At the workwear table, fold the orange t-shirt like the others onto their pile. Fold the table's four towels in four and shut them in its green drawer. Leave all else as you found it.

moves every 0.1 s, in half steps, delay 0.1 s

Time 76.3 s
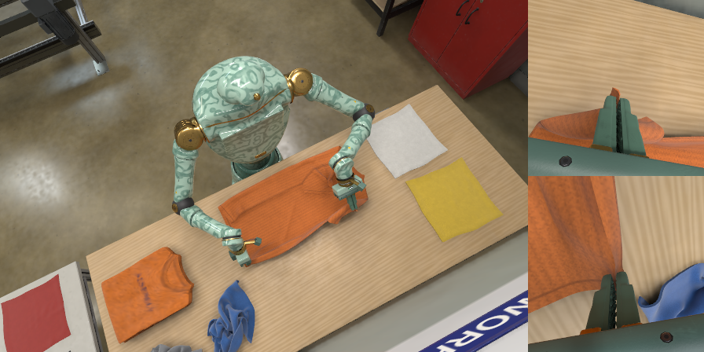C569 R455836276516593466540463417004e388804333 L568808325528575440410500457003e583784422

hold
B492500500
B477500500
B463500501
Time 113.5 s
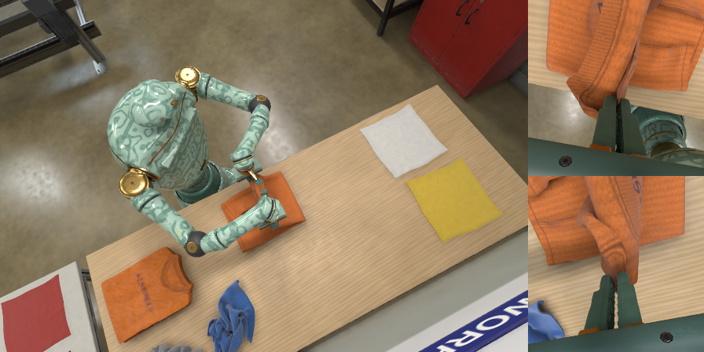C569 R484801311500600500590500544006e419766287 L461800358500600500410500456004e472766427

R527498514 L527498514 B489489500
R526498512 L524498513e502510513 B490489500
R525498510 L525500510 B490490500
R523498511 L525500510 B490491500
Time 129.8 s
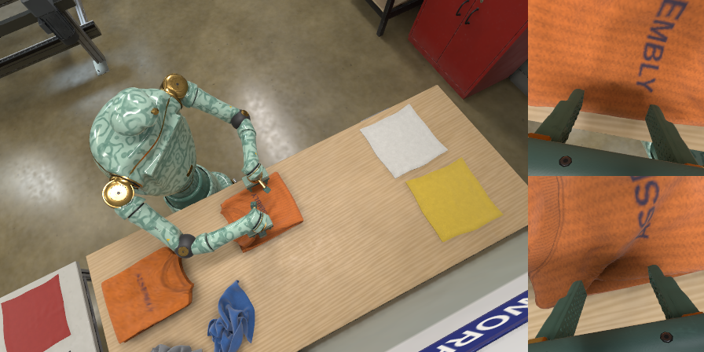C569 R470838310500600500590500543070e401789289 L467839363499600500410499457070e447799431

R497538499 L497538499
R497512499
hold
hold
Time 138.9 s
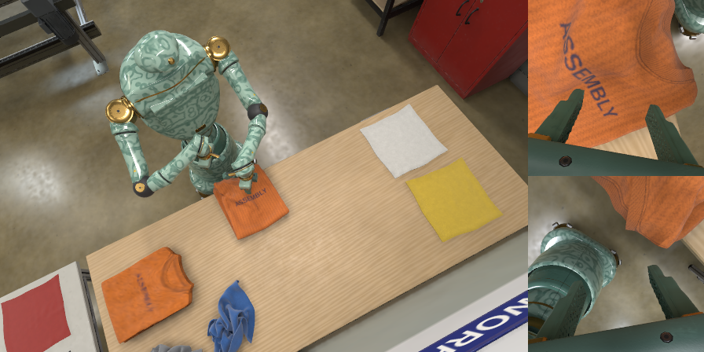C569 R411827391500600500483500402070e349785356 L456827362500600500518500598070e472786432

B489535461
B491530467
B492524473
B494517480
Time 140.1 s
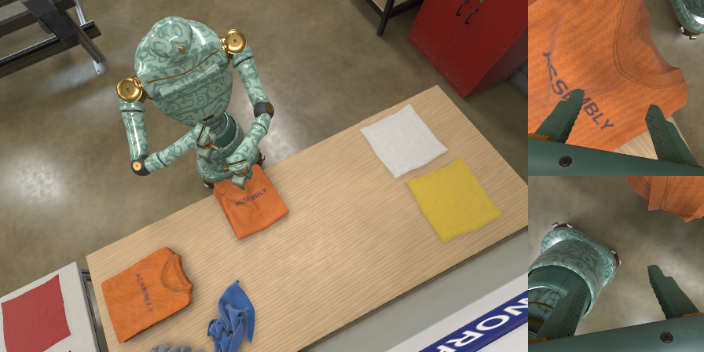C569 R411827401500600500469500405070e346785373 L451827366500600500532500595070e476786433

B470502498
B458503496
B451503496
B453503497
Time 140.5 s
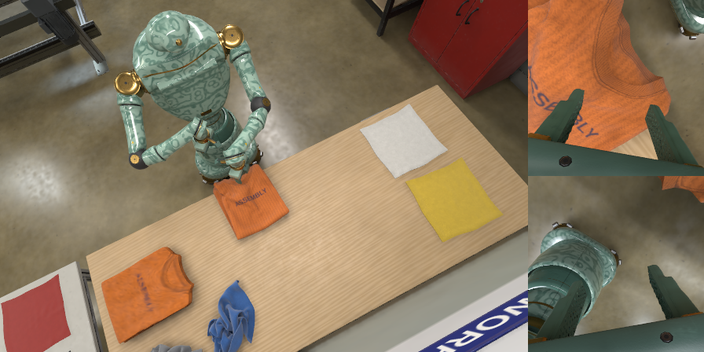C569 R405827414500600500468500405070e338785389 L445827379500600500532500595070e470786448

B461502497
B475501498
hold
hold
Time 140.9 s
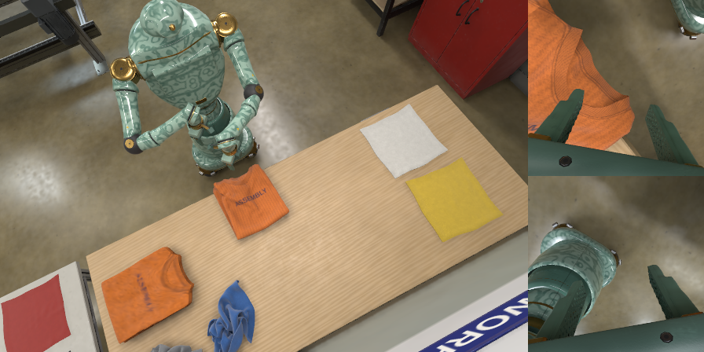C569 R399826427500600500467500405070e333785400 L438826392500600499533501594070e465786458

hold
hold
hold
hold
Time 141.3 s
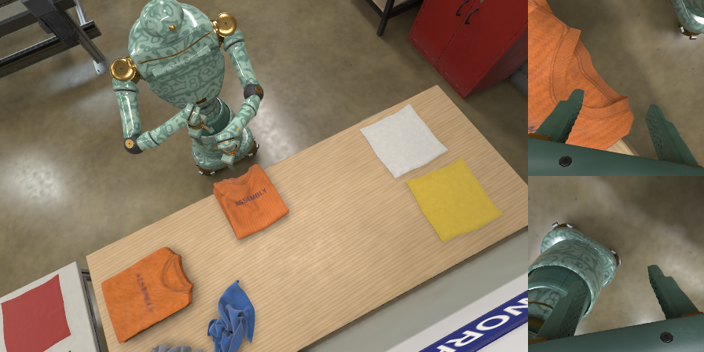C569 R399827427500600500467500405070e333785400 L439827392500600500533500594070e465786458

hold
R502504490487492502503 L505504506487492500503
R501506479474482501506 L511508514474482501506
R504508476470478501500 L516510519470480503500
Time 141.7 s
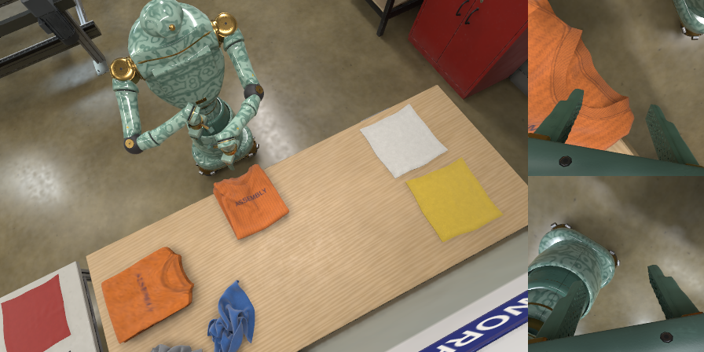C569 R399828425499600494472494404076e334785399 L439827392500600493529507596076e469790462

R504508476470480501503 L513510518471480501503
R503508474470480501500 L512510516471480501500
R503508474470480501503e505514506 L512508516470480503503
R506508475470480501500e503516507 L515508517470480501500
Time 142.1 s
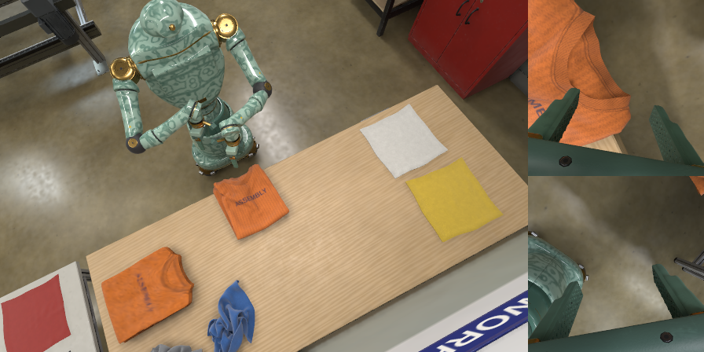C569 R400829419501596471487472405082e336786400 L443830395501596471514528595082e476799473

R506508475470480501500e504506503 L515508517470480501500
R504506476470480501500 L514508515470480501500
R504506476470480501505 L514508515471480501505
R505506478470480501500 L515506517471480501500
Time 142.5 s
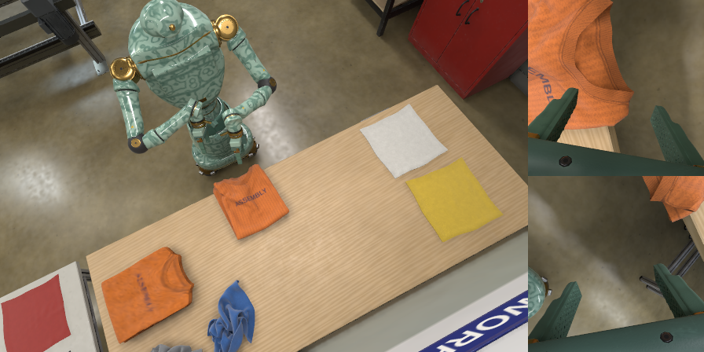C569 R401831413506587451501451413087e337788401 L446831399507587451499550587087e480806486

R505506478470478501503 L516506519470480503503
R507506477470478501500 L516506519470480503500
R507506477471480501500 L515508517470480501500
R508514476470486497500 L508514512469484495500
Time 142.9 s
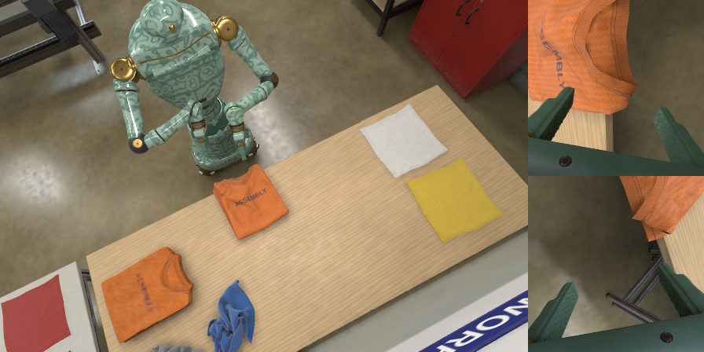C569 R403833408515574434515433427090e335791403 L450833403514574434485567573090e482812498

R509520473469490491500 L500520509469488491500
R510522475470490488500 L497522508470490488500
R511522472470490488500 L497522508470492488500
R512522474468490489500 L497522508468492489500
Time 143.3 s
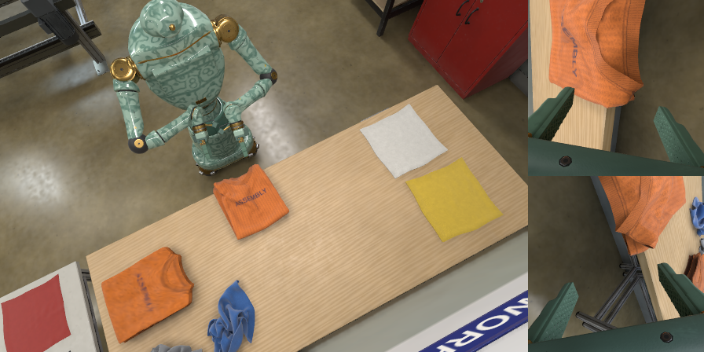C569 R405837402525556421515417446090e335792403 L450837405525556421484583554090e479817506

R511522477468492489500 L497520508467492487500
R511522477470492488500 L497520508467492487500
R511522477470490488500e518504505 L495520509468492489500
R511520477470490488500e520506506 L495520509468490489500
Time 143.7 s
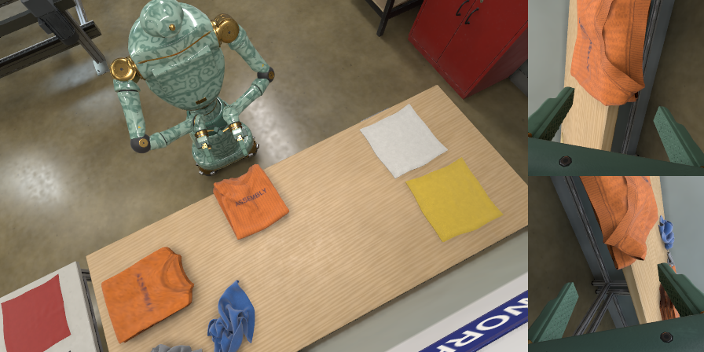C569 R407842397534533412510406468090e338794404 L450842406534534412489594532090e474821512

R511520477470490488500e520512513 L496520511468490489500
R509522478471490490500e519518515 L496520511470492488500
R509520482471492490500e519520517 L496518511470492488500
R506512488481494493500e512514512 L496512506481496493500
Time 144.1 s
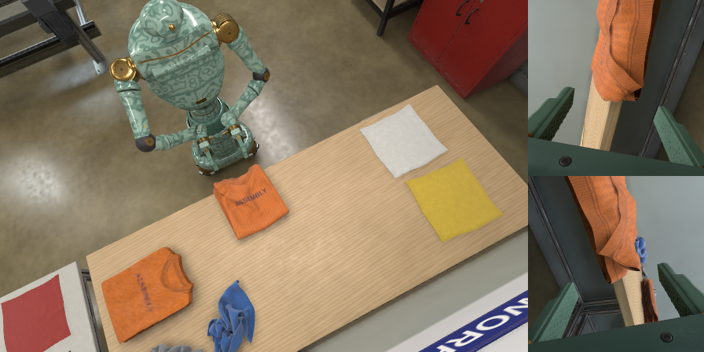C569 R410847391542509410503400492090e342797408 L449847408542510410496600509090e467825514

L497502504
hold
hold
R505502493494500496507 L504502489493498495507
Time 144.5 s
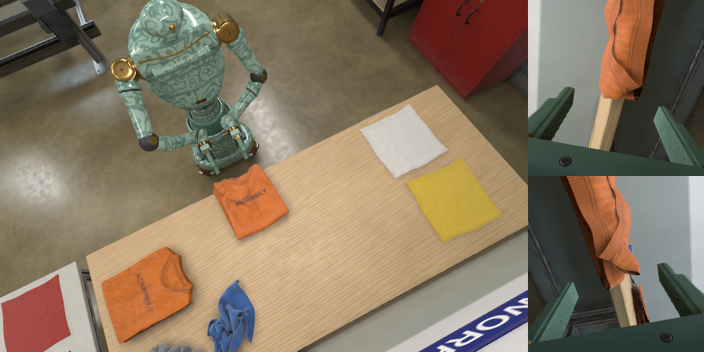C569 R410848390544503410501400497090e342798408 L448848409543504410498600503090e466825514

R510504484488500493514 L507506479485498492514
R514506482485500492500 L507506477483500493500
R514506482483500493506 L507504477483500493506
R514506482483500493500e514524524 L506506480485500492500
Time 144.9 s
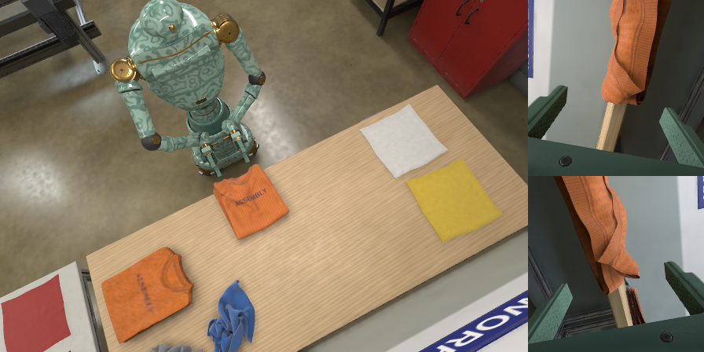C569 R413849387544492410496400506110e346801412 L450849405544492411503600493110e463825509

R511506481486500494500e510524524 L505506478485500492500
R513504476491500495500e508516516 L509504473489502496500
R515500471495500498500 L515500471495502498500
R517498470 L517500467
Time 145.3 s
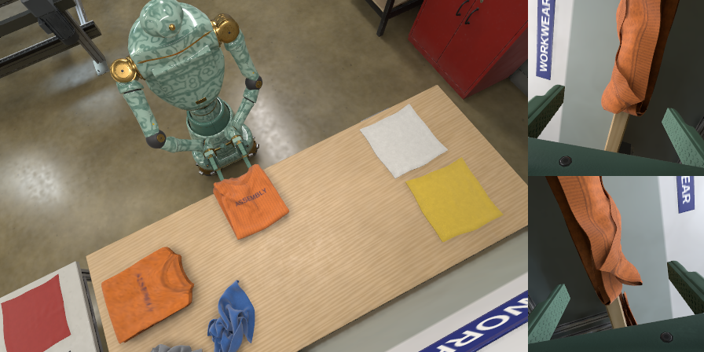C569 R416851382543482411492402516110e348805416 L452850399543482411507598483110e460825502

R516498468 L517500467
R515500466499500498500e510502506 L516498468499500498500
R517500467497500499500 L516498468
R516500468 L516500468
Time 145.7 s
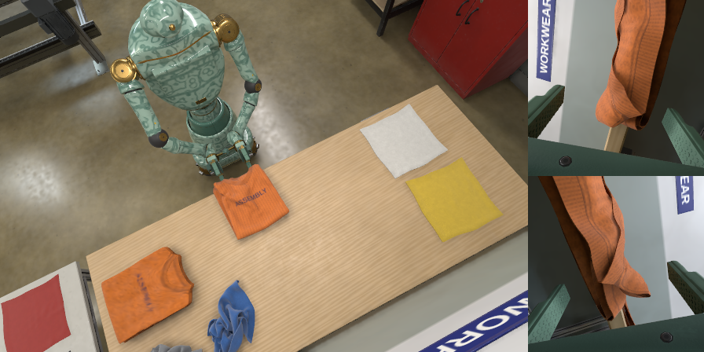C569 R419851375543480412491402518110e351805417 L455850392542480412509598482110e459823496

R515498471498500501500 L514500469498498501500
R509498482 L508500480
L502498495500500500500
L501500502
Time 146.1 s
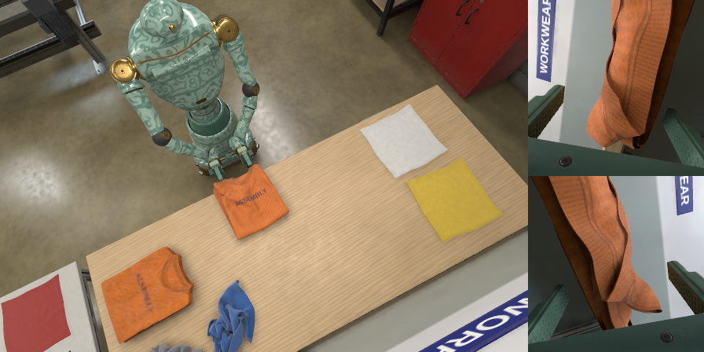C569 R422851369543479412491402519110e354804418 L458850387543479412509598481110e457822491

hold
R498498501500500500497 L500500500500500500497
R498496501502500499500 L498494501
R500492500503500501497 L498490501503500501495
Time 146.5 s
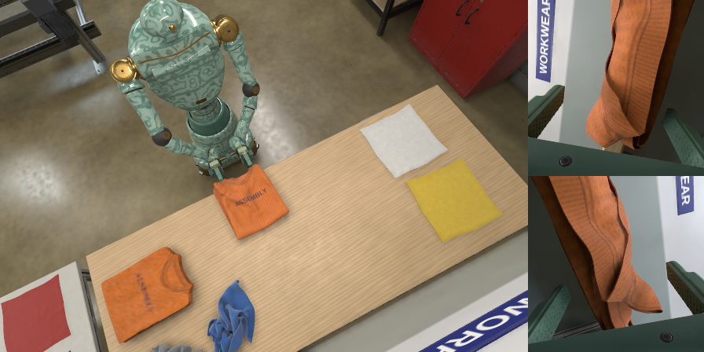C569 R422850370543480412491402518107e353804417 L458850387543480412509598481107e457822492

R500488500503500501500 L501490502
R500488500503500501496 L501488502503500501497
R498490501503500501500 L498488501503500501500
R498488501503500501494 L498488501503500501493
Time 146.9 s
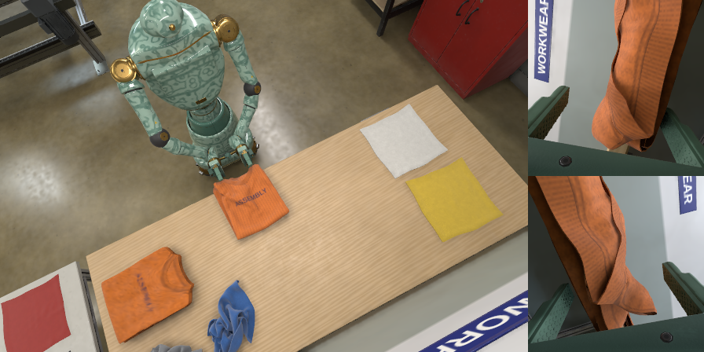C569 R422848370543482411492402516100e352802414 L458848387543482412508598484100e459822493

R498490501504500503500 L501490502504500503500
R501490502504500503493 L499490503505500502493
R502490504505500502500 L499490503505500502500
R499490503505500502493 L499490503505500502494
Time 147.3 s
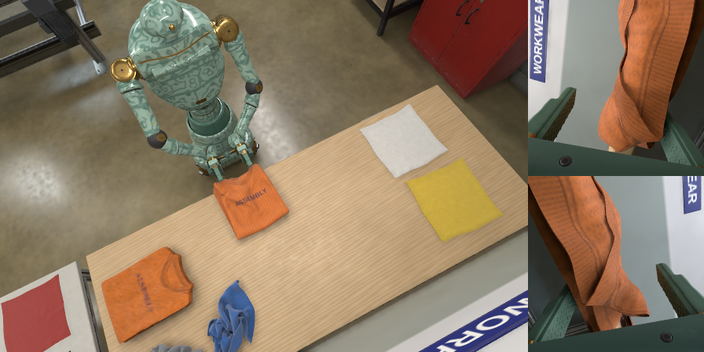C569 R422846370543485411494401513087e350799412 L457846387543486411506599487086e462822495

R496492502505500502500 L499490503504500503500
R499492503505500502494 L498490501504500503493
R500492500505500502500 L500492500506500504500
R500492500504500503493 L500494500505500502493
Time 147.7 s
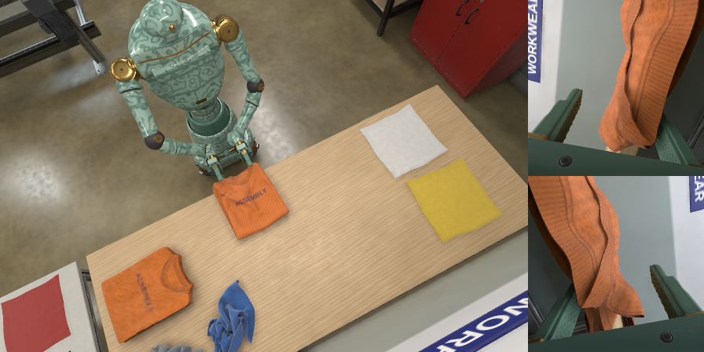C569 R422845370543490410495400509074e348797409 L457844387544490411504599491073e463822497

R500494500504500505500 L500494500505500502500
R500494500506500504493 L500494500505500502494
R500492500505500502500 L500492500506500504500
R500494500505500502500
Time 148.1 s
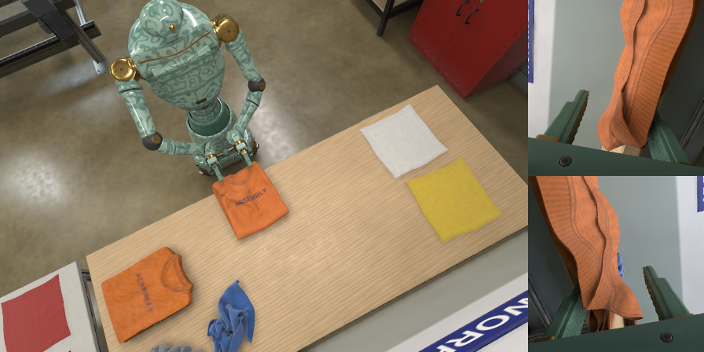C569 R422843370544495410498400505060e347795407 L458843387544495410503600495060e465821497

R500496500 L498496501503500501500
hold
L501498502
hold
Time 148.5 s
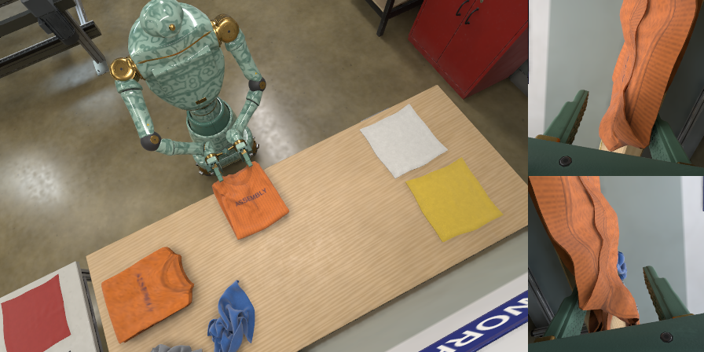C569 R422843370544497410499400503060e347794407 L457843387544497410501600497060e465821498

hold
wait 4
R503498496 L502498495
R503498492503500501500 L505498491503500501500
R504500489 L505500491
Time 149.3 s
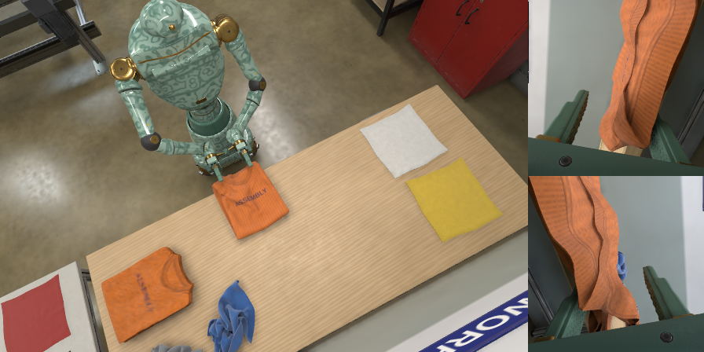C569 R422843369544497410499400503060e347794407 L458843387544497410501600497060e465821497

R504500489503500501500 L505498491503500501497
R505498491504500503500 L504498489504500503500
R505498491504500503488 L505500491504500503491
R502504495 L503504496
